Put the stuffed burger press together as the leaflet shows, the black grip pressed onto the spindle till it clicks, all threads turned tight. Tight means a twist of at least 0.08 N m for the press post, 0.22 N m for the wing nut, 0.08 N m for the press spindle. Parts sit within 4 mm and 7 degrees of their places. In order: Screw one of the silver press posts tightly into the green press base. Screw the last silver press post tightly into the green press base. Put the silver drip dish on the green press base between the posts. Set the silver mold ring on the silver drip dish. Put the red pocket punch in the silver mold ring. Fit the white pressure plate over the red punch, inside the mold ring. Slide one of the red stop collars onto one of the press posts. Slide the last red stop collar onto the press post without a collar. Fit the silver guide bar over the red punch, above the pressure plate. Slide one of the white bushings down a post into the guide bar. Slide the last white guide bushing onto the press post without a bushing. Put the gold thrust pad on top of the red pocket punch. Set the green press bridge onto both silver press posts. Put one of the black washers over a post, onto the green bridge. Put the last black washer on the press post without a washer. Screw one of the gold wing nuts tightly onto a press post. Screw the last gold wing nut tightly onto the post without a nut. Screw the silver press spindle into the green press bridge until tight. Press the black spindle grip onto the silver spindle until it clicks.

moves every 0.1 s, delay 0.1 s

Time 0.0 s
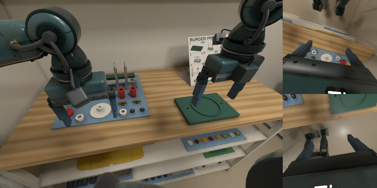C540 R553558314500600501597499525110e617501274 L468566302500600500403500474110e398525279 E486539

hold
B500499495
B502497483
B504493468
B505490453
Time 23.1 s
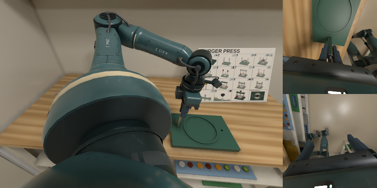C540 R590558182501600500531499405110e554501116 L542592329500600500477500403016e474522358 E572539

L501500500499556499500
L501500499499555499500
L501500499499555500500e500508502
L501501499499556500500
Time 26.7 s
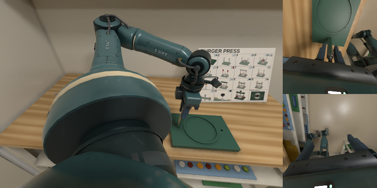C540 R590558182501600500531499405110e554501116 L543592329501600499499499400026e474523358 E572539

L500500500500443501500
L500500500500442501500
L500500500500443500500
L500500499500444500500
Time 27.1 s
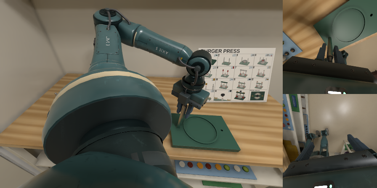C540 R590558182501600500531499405110e554501116 L543592329500600500576500435026e475519357 E572539

L500500500500444500500
L500500500500444501500
L501500500500444500500
L501500500500456500475
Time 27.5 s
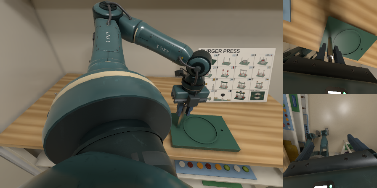C540 R590558182501600500531499405110e554501116 L543592329500600500599500516026e476514356 E572539

L500500500500479500500
hold
hold
hold
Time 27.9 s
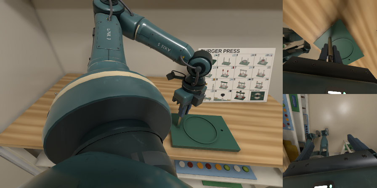C540 R590558182501600500531499405110e554501116 L543592329500600500585500553016e477512355 E572539

L500500500500500500500
L500500500500513500500
L500500500500536500500
L500500500500552500500e496514505
L500500500500556500500
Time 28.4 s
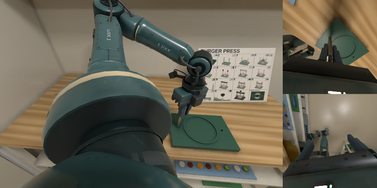C540 R590558182501600500531499405110e554501116 L543592329500600500595500530016e477513356 E572539

L500500500500557499500
L500500500500556499500
L500500500500558500500
L500500500500557499500
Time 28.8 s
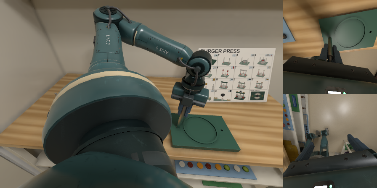C540 R590558182501600500531499405110e554501116 L542592329500600500585500447016e475519357 E572539

L501500500499557499500
L501500500500557500500
L501500500500556499500
L501500500499556499500
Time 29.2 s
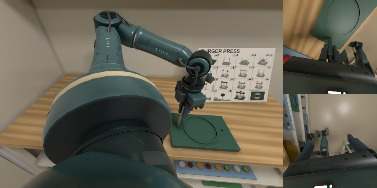C540 R590558182501600500531499405110e554501116 L542592329500600500514500401016e475521358 E572539

L501500500499557500500e500510502
L501500500499557499500
L501500500499557499500
L501500499499558500500
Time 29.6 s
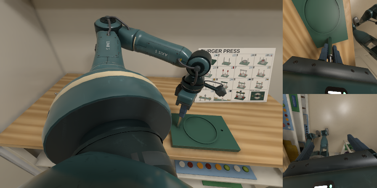C540 R590558182501600500531499405110e554501116 L542592329500600500434500425016e474525359 E572539

L501500499499556500500
L501500499499557500500
L500500499499557500500
L500500499499557500500
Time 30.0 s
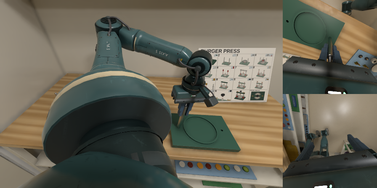C540 R590558182501600500531499405110e554501116 L543592329500600500400500502016e475525359 E572539

L500500499499557500500
L500500499499557500500
L500500499499557500500
L500500499500557500500
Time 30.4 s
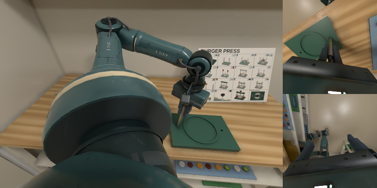C540 R590558182501600500531499405110e554501116 L543592329500600500437500577016e475526359 E572539

L500500499500544500500e498506502
L500500500499521500500
hold
L500500500500501500500
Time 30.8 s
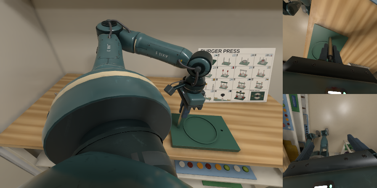C540 R590558182501600500531499405110e554501116 L543593329500600500493500600016e475528359 E572539

hold
hold
L500500500500499500510
hold
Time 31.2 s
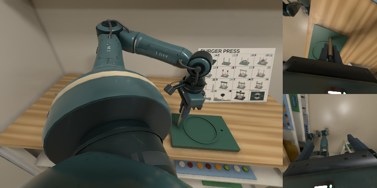C540 R590558182501600500531499405110e554501116 L543592329500600500494500600016e475527359 E572539

hold
hold
L500500500500487500500
L500500500500464500500
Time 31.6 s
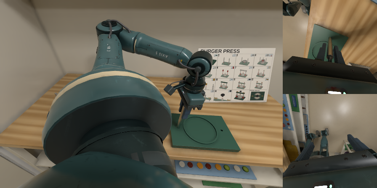C540 R590558182501600500531499405110e554501116 L543593329500600500494500600026e475527359 E572539

L500500500500449500500
L500500500499445500500
L500500500499444500500
L500500500500444501500
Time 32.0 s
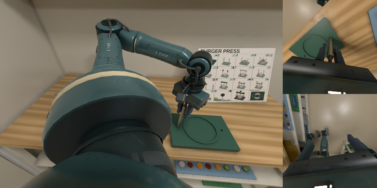C540 R590558182501600500531499405110e554501116 L543593329500600499432500573026e475527359 E572539

L499500500500444501500
L499500500500442500500
L500500500500443500500
L500500500500443500500e501499499
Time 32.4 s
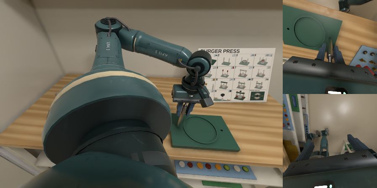C540 R590558182501600500531499405110e554501116 L542592329500600499400500496026e474526359 E572539

L500500500500444500500
L500500499500443500500
L500500500500443500500
L500500500500443500500
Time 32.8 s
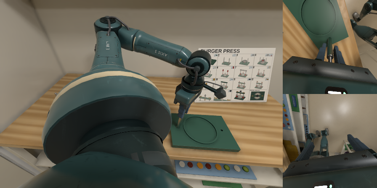C540 R590558182501600500531499405110e554501116 L543592329501600499438500421026e474524359 E572539

L500500500500443500500
L500500500499443501500e502496499
L500500500499443500500
L500500500500442500500
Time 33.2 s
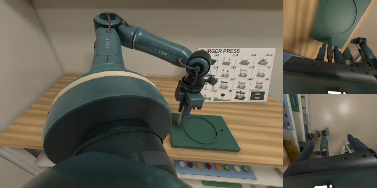C540 R590558182501600500531499405110e554501116 L543592329500600499520499402026e474522358 E572539

L500500499500444501500
L500500499500444501500
L500500500500443500500
L500499500500444500500
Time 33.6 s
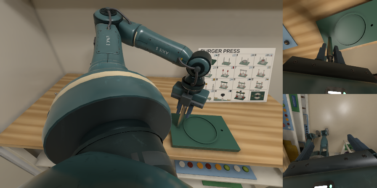C540 R590558182501600500531499405110e554501116 L542592329500600500588500453026e475519357 E572539

L500500500500444501500
L501500500500443501500
L500500500500457500475
L500500500500479500500
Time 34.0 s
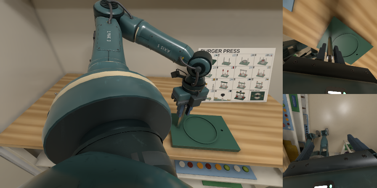C540 R590558182501600500531499405110e554501116 L543592329500600500593500537026e477514356 E572539

hold
hold
hold
hold
L500500500500513500500
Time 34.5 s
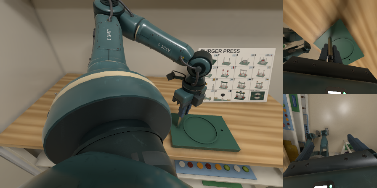C540 R590558182501600500531499405110e554501116 L543592329500600500585500553016e477513356 E572539

L500500500500536500500
L500500500500552500500
L500500500500556499500
L500500500500556499500e495514504
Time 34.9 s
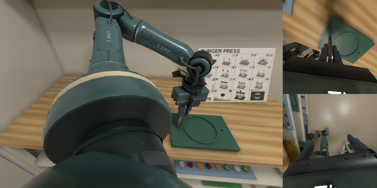C540 R590558182501600500531499405110e554501116 L543592329500600500600500509016e476515356 E572539

L500500500500557499500
L501500500500558499500
L501500500500557499500
L501500500500556499500
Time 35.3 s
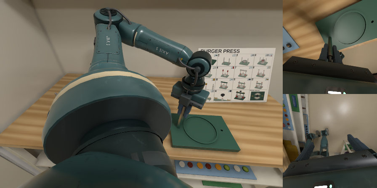C540 R590558182501600500531499405110e554501116 L542592329500600500571500430016e475519358 E572539

L501500500500556499500
L501500500499557499500e497512502
L501500500499557499500
L501500500499557499500
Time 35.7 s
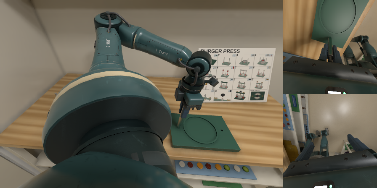C540 R590558182501600500531499405110e554501116 L542592329500600500493500400016e475522358 E572539

L501500500499556499500
L501500499499556499500
L501500499499558500500
L501500499499558500500
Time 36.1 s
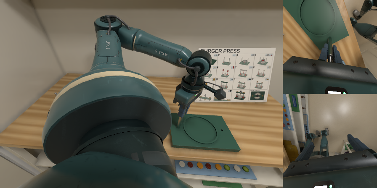C540 R590558182501600500531499405110e554501116 L542592330500600500420500441016e474524359 E572539

L501500499499557500500
L501500499499556500500
L500500499499556500500e498508502
L500500499499556500500
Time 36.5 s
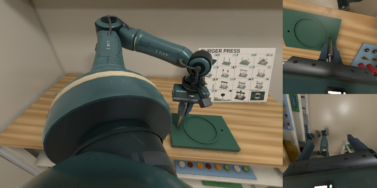C540 R590558182501600500531499405110e554501116 L543592330500600500403500524016e475525359 E572539

L500500499499557500500
L500500499499557500500
L500500499499557500500
L500500499500544500500
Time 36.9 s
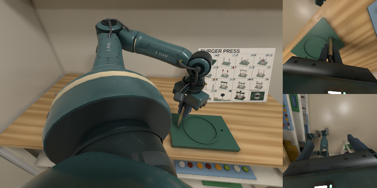C540 R590558182501600500531499405110e554501116 L543593329500600500455500589016e475527359 E572539

L500500499500521500500
hold
hold
L499500500499500500511
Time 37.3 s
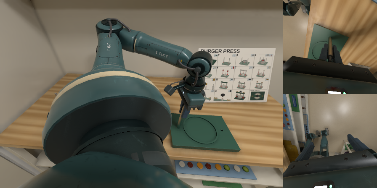C540 R590558182501600500531499405110e554501116 L543593329500600500494500600016e475526359 E572539

hold
hold
hold
L501500500500496500500
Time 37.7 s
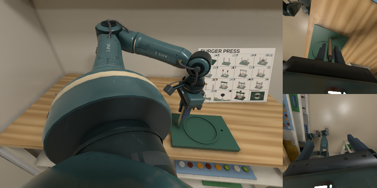C540 R590558182501600500531499405110e554501116 L543593329500600499494501600027e474528359 E572539

L501500500500476501500
L500500500500455501500e501499500
L500500500500445500500
L499500500500443500500
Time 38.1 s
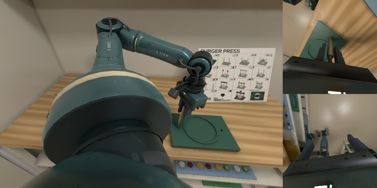C540 R590558182501600500531499405110e554501116 L543593329499600499459500591027e475526359 E572539

L500500500500443500500
L500500500500443500500
L500500500500443501500
L500500500500443501500
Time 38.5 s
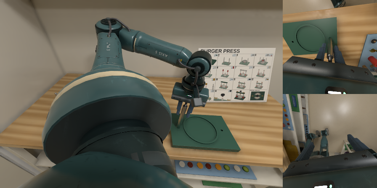C540 R590558182501600500531499405110e554501116 L543592329500600499404500528027e474526359 E572539

L500500500500443500500e499501500
L500500500500442500500
L500500500500443500500
L500500500500443500500
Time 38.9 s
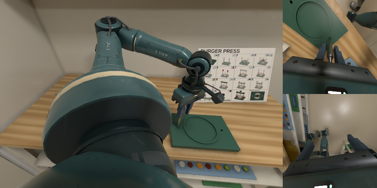C540 R590558182501600500531499405110e554501116 L543593329500600499417499445027e475525359 E572539

L500500499500443500500
L500500500500443500500
L500500500500443500500e501498499
L500500500500444500500
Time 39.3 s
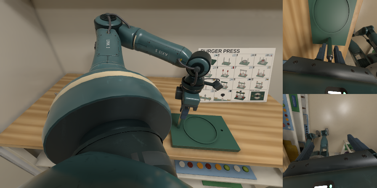C540 R590558182501600500531499405110e554501116 L543593329501600499489499401027e475523358 E572539

L500500500500443500500
L500500500500443500500
L500500499500443500500
L500500500500444501500
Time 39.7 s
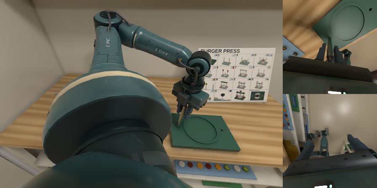C540 R590558182501600500531499405110e554501116 L543593329501600500569499427027e475521358 E572539

L500500500499443500500
L500500500500442500500
L500500500500444500500
L500500500500447501474
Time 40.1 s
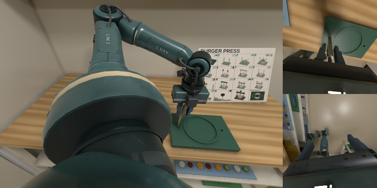C540 R590558182501600500531499405110e554501116 L543593329501600500600499505027e476516357 E572539

L500500500500467500500
L501500500500488500500
hold
hold
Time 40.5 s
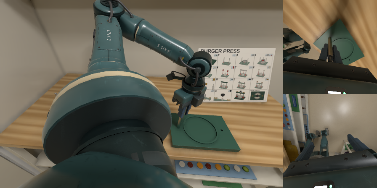C540 R590558182501600500531499405110e554501116 L543593329500600500584500554016e477513356 E572539

hold
L500500500500505500500
L500500500500525500500
L500500500500545499500
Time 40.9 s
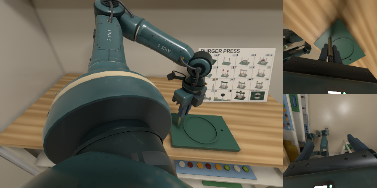C540 R590558182501600500531499405110e554501116 L543593329500600500588500547016e477513356 E572539

L500500500500555499500
L500500500500556500500e497513504
L500500500500557499500
L500500500500557499500
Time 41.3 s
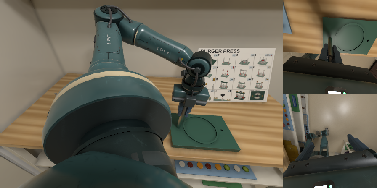C540 R590558182501600500531499405110e554501116 L542593329500600500594500467016e476518357 E572539

L501500500500557500500
L501500500500558499500
L501500500499556499500
L501500500499556500500
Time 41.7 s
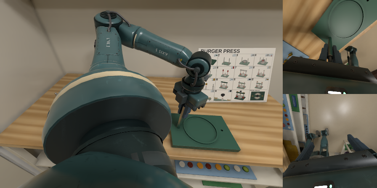C540 R590558182501600500531499405110e554501116 L542593329500600500535500406016e475521358 E572539

L501500500499557499500
L501500500499557499500
L501500500499557500500
L501500500499557500500e499508502
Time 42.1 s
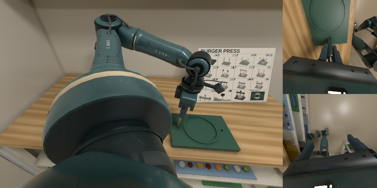C540 R590558182501600500531499405110e554501116 L542593329500600500451500413016e475523359 E572539

L501500499499557500500
L501500499499556500500
L501500499499556500500
L501500499499556500500
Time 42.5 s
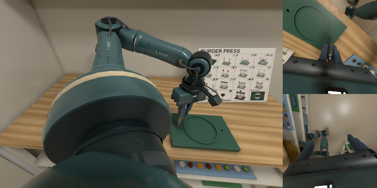C540 R590558182501600500531499405110e554501116 L543593329500600500402500481016e475525359 E572539

L500500499499556500500
L500500499499558500500
L500500499499557500500
L500500499499556500500
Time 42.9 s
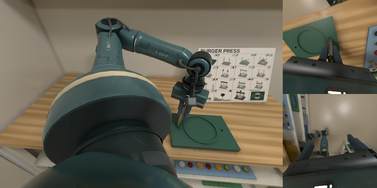C540 R590558182501600500531499405110e554501116 L543593329500600500422500563016e475526359 E572539

L500500499500556500500
L500500499500553500500e500505501
L500500499499533500500
L500500500500511500500
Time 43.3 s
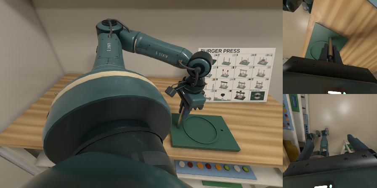C540 R590558182501600500531499405110e554501116 L543593329500600500490500599016e475527359 E572539

hold
hold
L500500500500499500510
hold
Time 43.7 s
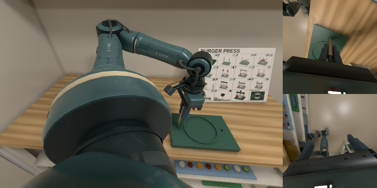C540 R590558182501600500531499405110e554501116 L543593329500600500494500600016e475527359 E572539

hold
hold
L500500500500496500500
L500500500500476500500
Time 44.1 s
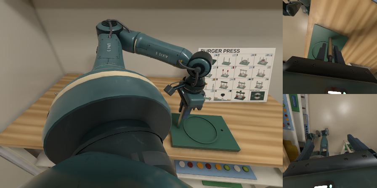C540 R590558182501600500531499405110e554501116 L543593329500600500493500600026e475527359 E572539

L500500500500455500500
L500500500500446500500
L500500500499443500500
L500500500499444500500
